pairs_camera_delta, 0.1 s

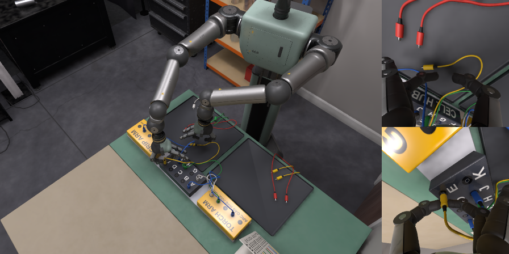R -121 167 1365, 12 76 64, 97 -23 8, 8, tips 0 -16 129, 23 104 128, 0 10 131, -23 103 128. L 56 65 1459, -4 58 81, 97 21 -10, 23, tips 0 21 128, 23 -100 132, 0 -20 130, -23 -103 129. Base. Camera 1271, -1 -59 -81

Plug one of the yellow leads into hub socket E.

R: position x=+1 y=+5 z=+9 rotation rx=+0.2 ry=+0.1 rz=-0.1 grip=-8 thumb thumb_x=+0 thumb_y=+18 thumb_z=-12 index index_x=+0 index_y=+0 index_z=+0 middle middle_x=+0 middle_y=-28 middle_z=-22 ring ring_x=+0 ring_y=+0 ring_z=+0 | L: position x=+0 y=+0 z=+0 grip=-1 thumb thumb_x=+0 thumb_y=+0 thumb_z=+0 index index_x=+0 index_y=-4 index_z=-4 middle middle_x=+0 middle_y=-1 middle_z=+0 | base forward=+0 left=+0 turn_left=+0.0
